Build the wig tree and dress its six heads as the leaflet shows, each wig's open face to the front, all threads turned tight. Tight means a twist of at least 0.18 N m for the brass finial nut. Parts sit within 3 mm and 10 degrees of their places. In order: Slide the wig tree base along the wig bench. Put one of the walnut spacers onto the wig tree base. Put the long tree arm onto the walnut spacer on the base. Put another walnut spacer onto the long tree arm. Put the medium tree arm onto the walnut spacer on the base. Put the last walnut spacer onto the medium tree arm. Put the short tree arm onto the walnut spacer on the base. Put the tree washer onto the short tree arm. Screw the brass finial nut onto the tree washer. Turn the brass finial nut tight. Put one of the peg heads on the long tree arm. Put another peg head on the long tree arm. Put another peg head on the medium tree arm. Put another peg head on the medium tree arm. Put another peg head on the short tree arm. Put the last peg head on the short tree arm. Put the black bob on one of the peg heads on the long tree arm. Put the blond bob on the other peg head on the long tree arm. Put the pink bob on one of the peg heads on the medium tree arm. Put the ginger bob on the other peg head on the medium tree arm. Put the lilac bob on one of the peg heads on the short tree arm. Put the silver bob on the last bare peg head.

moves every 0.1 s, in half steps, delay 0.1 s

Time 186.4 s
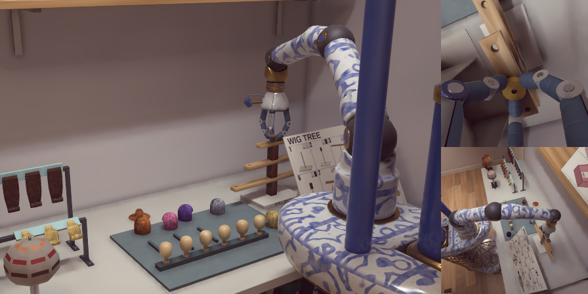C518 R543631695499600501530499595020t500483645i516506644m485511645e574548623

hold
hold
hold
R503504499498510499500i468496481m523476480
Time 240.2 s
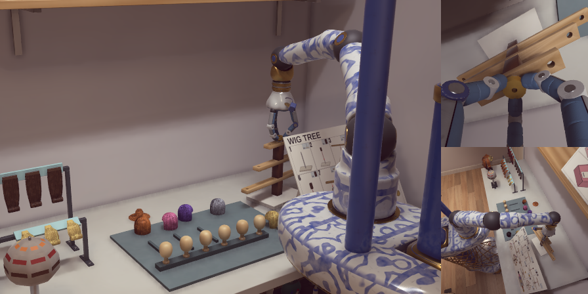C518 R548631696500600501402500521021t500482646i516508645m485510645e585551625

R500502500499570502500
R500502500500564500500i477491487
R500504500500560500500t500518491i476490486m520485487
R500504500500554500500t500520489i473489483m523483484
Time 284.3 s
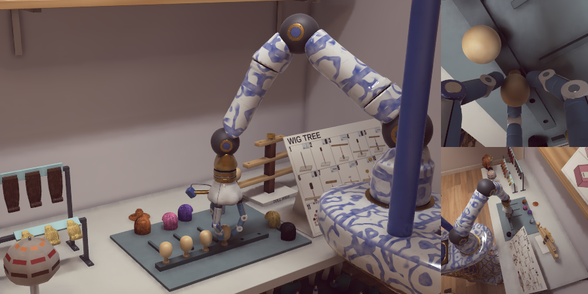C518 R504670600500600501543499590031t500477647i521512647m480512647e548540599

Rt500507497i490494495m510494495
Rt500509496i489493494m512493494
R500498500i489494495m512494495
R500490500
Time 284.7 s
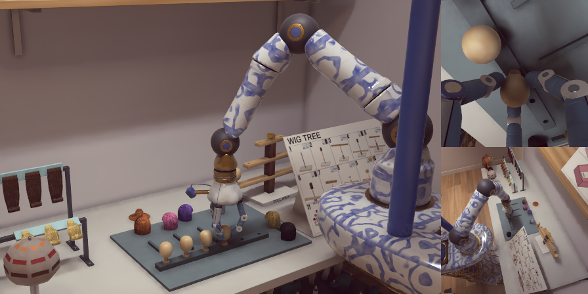C518 R504670600500600501543499590029t500478646i520511646m481511647e548540599

R500480500t500508497
R500472500
R499466502
R500464500
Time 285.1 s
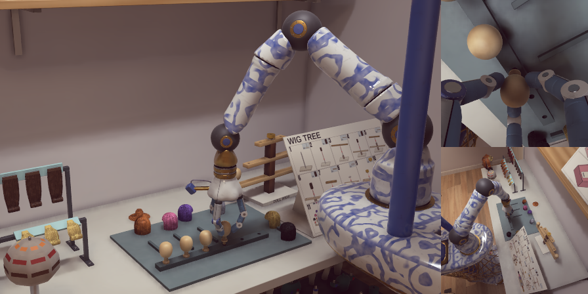C518 R504667600500600501543499590028t500478646i519511646m481511647e549537599

R500466500
R500480500
hold
R500500500
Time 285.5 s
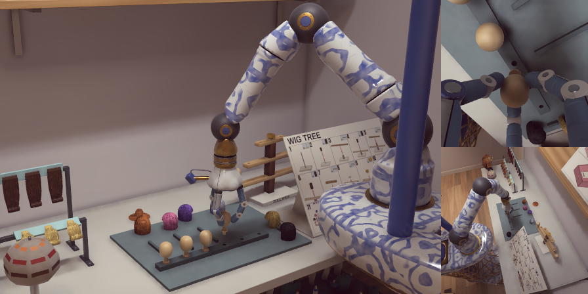C518 R504660600500600501543499590028t500478646i519511646m481511647e553533598

hold
R503498503
R505494519
R510486540498502499500
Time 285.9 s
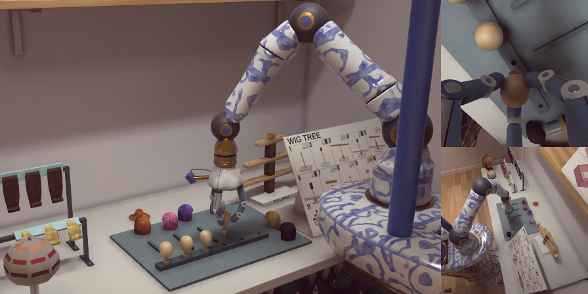C518 R504660601500600501543499590028t500478646i519511646m481511647e553533598

R516478564498506499500
R520472583500508500500
R522468594500508500500
R522466599500510500500e543496544
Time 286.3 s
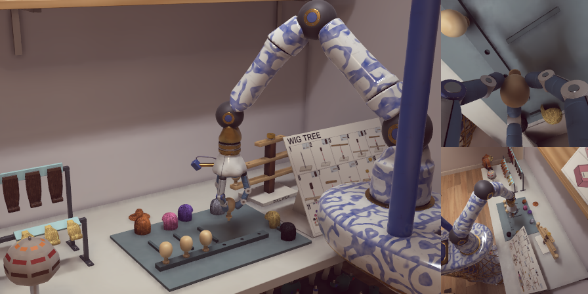C518 R507655616500600500546500589028t500478646i519511646m481511647e558532604

R523466601500510500500
R524468599500508500500
R524468599501508498500
R524466599501510498500
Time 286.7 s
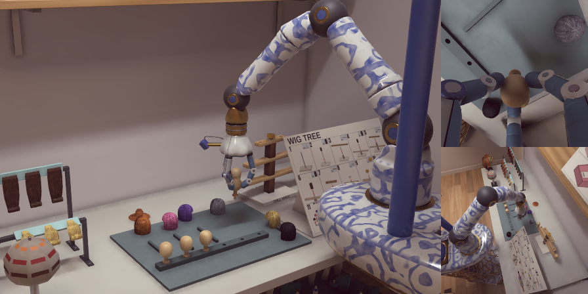C518 R512648637500600500552500585028t500478646i519511646m481511647e567531613

R524466599500510500500i490493496m512495495
R523466601500510500500
R523468601501510498500
R523470597501508498500
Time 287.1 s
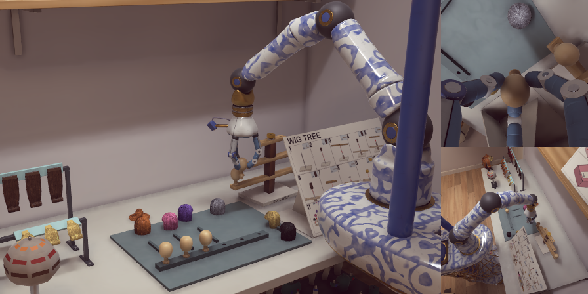C518 R517641659501600499558500581029t500478646i520511647m481511647e572534620

R522470592501508498500
R520474583500508500500
R515484566
R511492545502502501500
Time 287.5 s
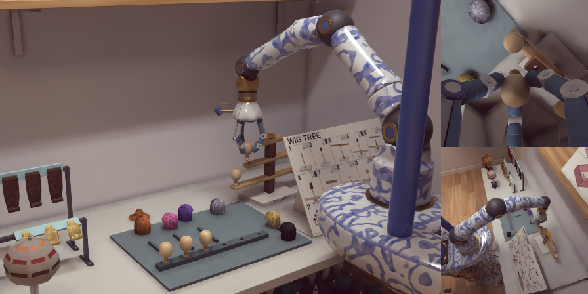C518 R521635678501600499563500578029t500478646i520511647m481511646e574539626

R506496524
hold
hold
Ri488494495m510494495
R500502500
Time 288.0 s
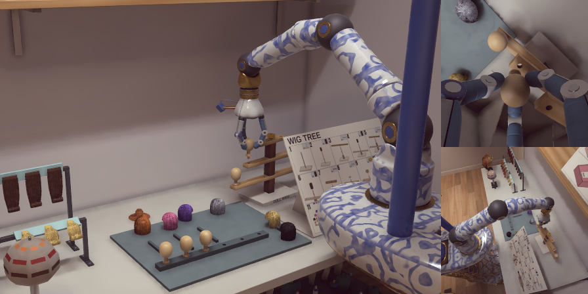C518 R522634682501600499563500577029t500478646i520511647m481511646e575542629

R500512504502500501500
R500522511504500501500
R501524509e503510510
R500518504e503508508
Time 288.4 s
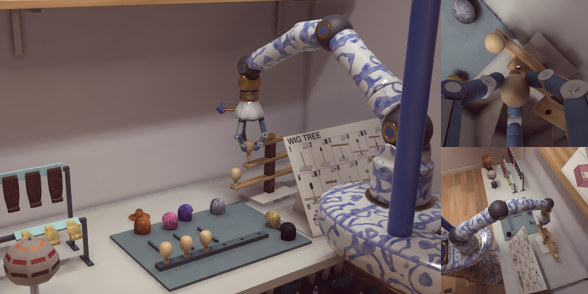C518 R522637683501600500563499577028t500478646i520511647m481511646e574543629

R502510501e501504503
hold
hold
hold
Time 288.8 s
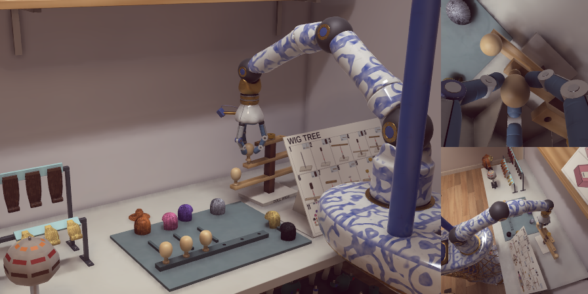C518 R523639684500600501563499577028t500478646i520511646m481511646e575544630

R502494501
R504484501
R505478504
R505478504
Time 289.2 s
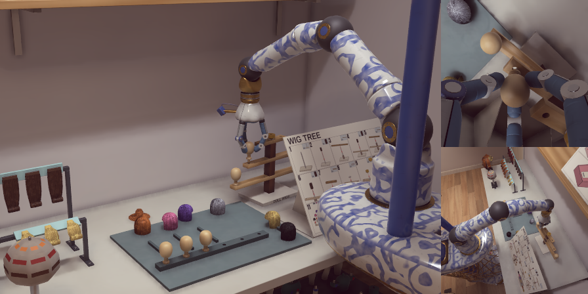C518 R523637684501600501563499577028t500478646i520511646m481511646e575543630

hold
hold
R500498500
hold
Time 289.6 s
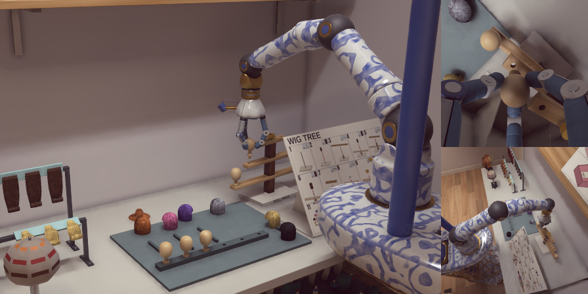C518 R524635684501600501563499577028t500478646i520511646m481511646e576542630

hold
hold
R499512497502500501500
R495524496
R495524496
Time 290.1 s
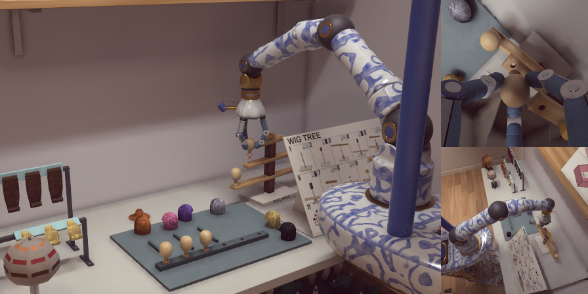C518 R523635684500600501563499577028t500478646i520511646m481511646e575542629

R498518499
hold
hold
R501500498
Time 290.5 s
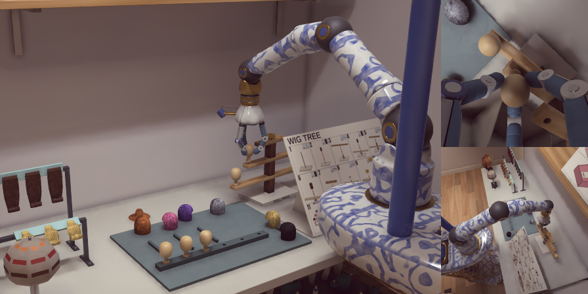C518 R523639684500600502563498577028t500478646i520511646m481511646e575544630

hold
R500502500
R500508500
R500512500
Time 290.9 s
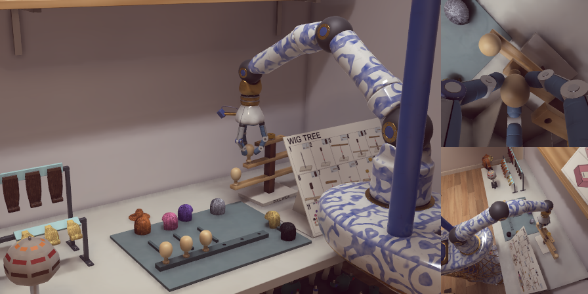C518 R523639684500600502563498577028t500478646i520511646m481511646e575544630

R500510500
hold
hold
Rt500506498i491496496m508496497
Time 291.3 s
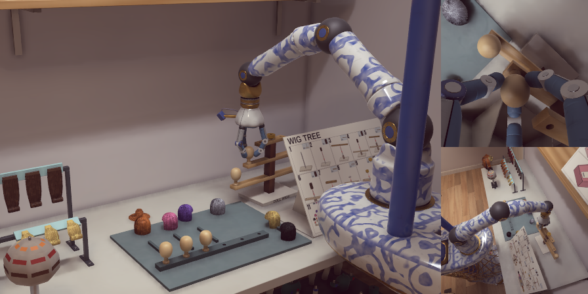C518 R523641684500600502563498577028t500478646i520511646m481511646e574544631

Rt500502499i497498499m503499499
Rt500499500i501500500m499500500
Rt500499500i501501500m499501500
Rt500498500i502501500m499501500
Rt500498500i502501500m498501500
Rt500494500i505503500m495503500
hold
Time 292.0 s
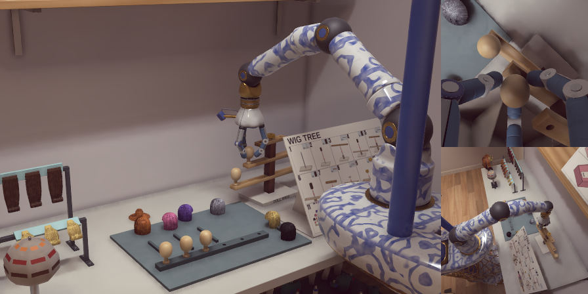C518 R523641684500600502563498577033t500476646i522512647m479512647e574544631

Ri503502500
hold
Rt500499500
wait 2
R500476500
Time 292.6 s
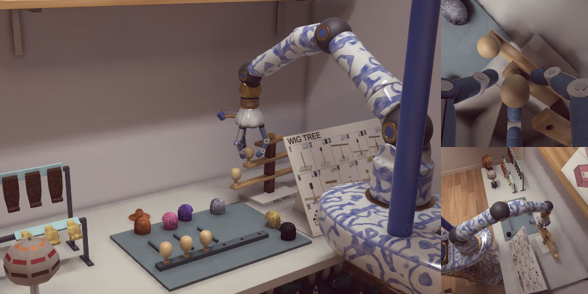C518 R523641684500600502563498577044t500470646i526514647m474515647e574544631

R502452501500498500500
R505438504500484500500
R507436509500464500500t500502500i497499500m502499500
R512452513498446499500i496498499m504498499e525494508
